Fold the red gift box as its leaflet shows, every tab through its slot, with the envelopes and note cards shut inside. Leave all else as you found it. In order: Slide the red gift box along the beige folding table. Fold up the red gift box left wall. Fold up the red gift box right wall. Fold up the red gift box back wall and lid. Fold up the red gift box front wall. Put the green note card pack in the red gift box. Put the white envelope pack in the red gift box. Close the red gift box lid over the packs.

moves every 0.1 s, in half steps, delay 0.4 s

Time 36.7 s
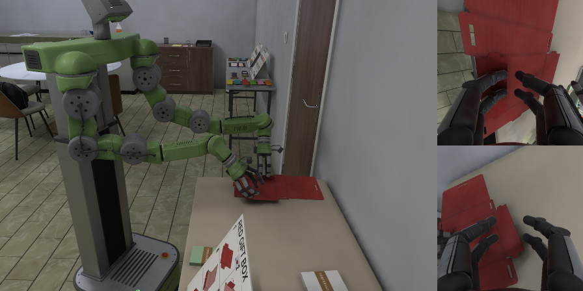C525 R540680527569571486461521410044t518470647i518530646m482530647r482470647e421632521 L554690571498582443495443418012t518516647i518487646m482488645r482516646e479636606

hold
Li500481505m500478505
Li500480504m500478505
Lm500477505
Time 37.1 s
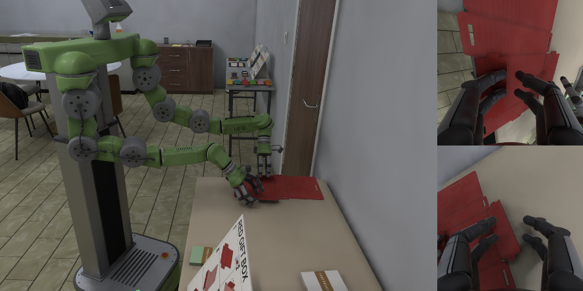C525 R539688526569571487459524412044t518470647i518530646m482530647r482470647e421635520 L554689571498582443495443418013t518516647i518486646m482487646r482516646e479636606

Rm500500499
R502502501 Li500480505m500476505
R504504501
Li500479505m500476505
Rm500500501
Rm500501501 Lm500475504
Li500479504
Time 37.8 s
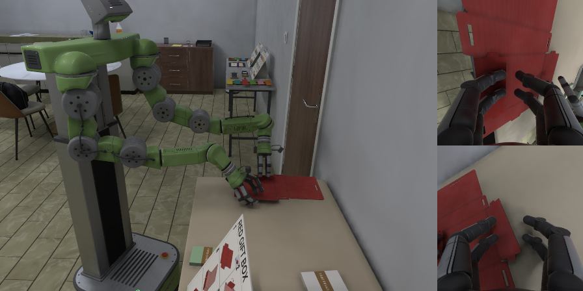C525 R540688526569571487459524412044t518470647i518530646m482530646r482470647e421635520 L554689571498582443495443418014t518516647i518485646m482486646r482516646e479636606

R502502508
R503502520 Lm500475505
R503500528 Li500479504
R503496528 Lm500475505
R503486528
R503472528
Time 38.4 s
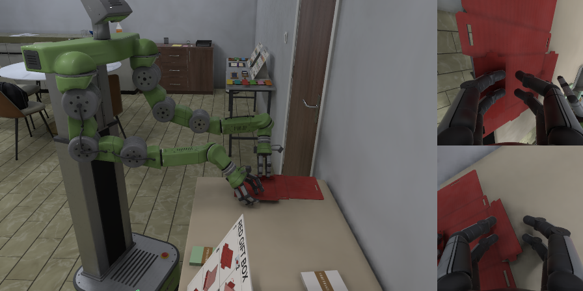C525 R540688527569571487459524412044t518470647i518530647m482530646r482470647e422635520 L554689571498582442495442418015t518516647i518484646m482484646r482516646e479636606

R503466530 Lm500474505
R504472534
R503482540m500498500
R502492545m500497500
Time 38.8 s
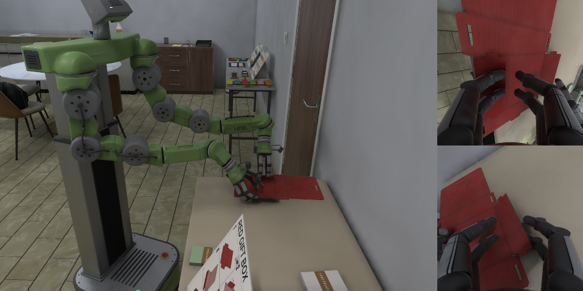C525 R540686533569571487459524412044t518470647i518530646m482531647r482470647e423635522 L554689571498582442496442418015t518516647i518484646m482484646r482516646e479636606

R504504542m500496499
R503518540m500495499 Lm500474505
R502528534m500495499
R501534529
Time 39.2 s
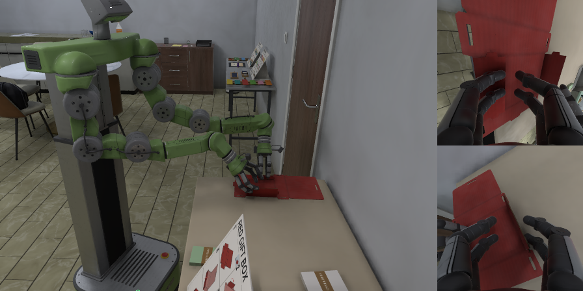C525 R541681541569571487459524412044t518470647i518530647m482533647r482470647e424632525 L554689571498582442496442418016t518516647i518484646m482484646r482516646e479636606

R501534520m500495499 Lm500473505
R501528512
R499526504
hold
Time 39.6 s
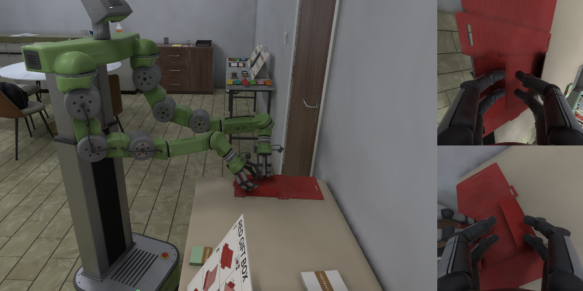C525 R541685549569571487459524412044t518470647i518530646m482531647r482470647e426632529 L554689571498582442495442418016t518516647i518484647m482484646r482516646e479636606

Rm500497501
Li500482504
Rm500498502
hold
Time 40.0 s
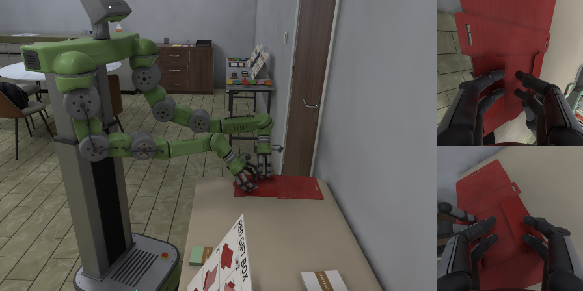C525 R541687550570570486459523412044t518470647i518530646m482530645r482470647e427633530 L554689571498582443495442418018t518516647i518482647m482483647r482516646e479636606

Li500483504
Rm500498502 Lm500475504
hold
Rm500498502 Li500484504
hold
Rm500498502
Li500485504
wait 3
Li500486504
hold
hold
R503500487504502501500t500495500i500505500m500505502r500495500 L496498519491502504500t500506500i500480503m500469503r500506500
R507474470504504501500t500489500i500511500m500512502r500489500 L500474537481504505500t500511500i500473502m500462501r500511500
R509460451t500484500i500516500m500522500r500484500 L503468555474502502500t500515500i500470498m500461497r500515500
R501458444501500498500t500483500i500518500m500523498r500482500 L499472566471500501500i500486497m500471495e510490549
